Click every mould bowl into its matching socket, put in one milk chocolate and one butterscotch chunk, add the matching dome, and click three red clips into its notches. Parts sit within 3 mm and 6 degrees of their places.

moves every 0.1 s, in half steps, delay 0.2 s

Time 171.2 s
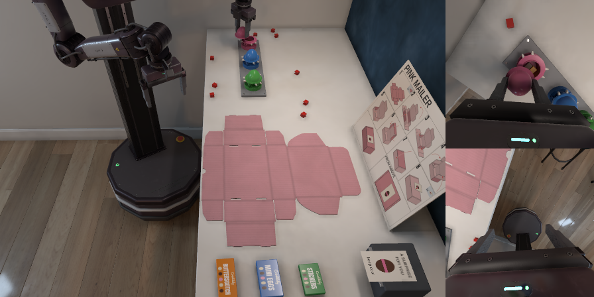C549 R452684462500600500413500450110e374659496 L523710603500600500565500424050e521564597

L509510498
hold
L498502501
hold
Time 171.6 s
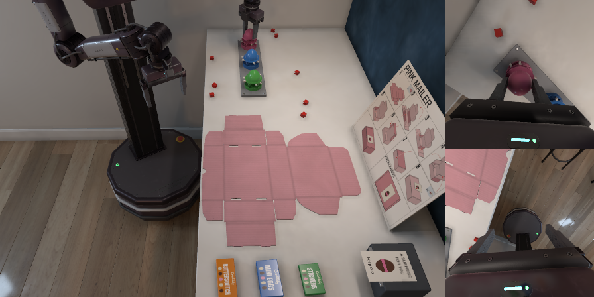C549 R452684462500600500413500450110e374659496 L528711603500600500565500424050e522566597

hold
L496498501
hold
hold
hold
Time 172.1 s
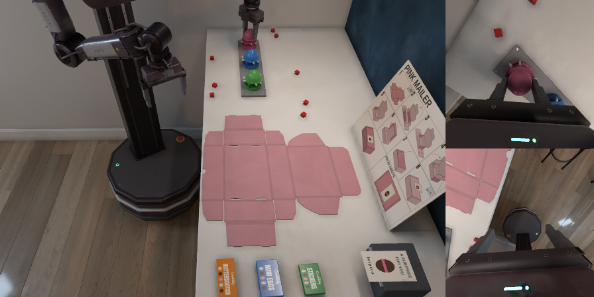C549 R452684462500600500413500450110e374659496 L528711603500600500565500424050e522566597

L497500500
L497504500
L498510501
L498514501
L497512500
L497506500
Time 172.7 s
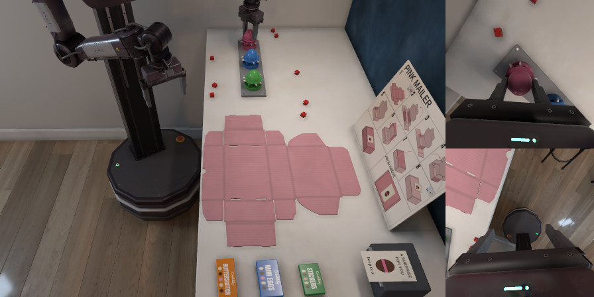C549 R452684462500600500413500450110e374659496 L528714603500600500565500424050e523569597

hold
hold
L498500501500500500510
hold
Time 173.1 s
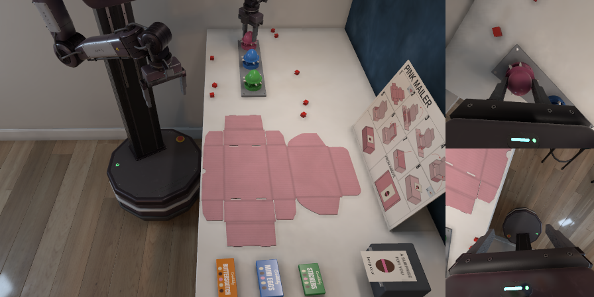C549 R452684462500600500413500450110e374659496 L528715603500600500565500424050e523569597

hold
hold
L497496500
L497486500
L499474498
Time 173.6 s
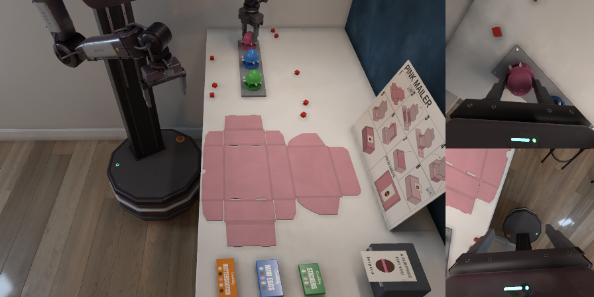C549 R452684462500600500413500450110e374659496 L528715603500600500565500424060e523569597

L501450492
L506432479
L517442449
L527464420500502500474
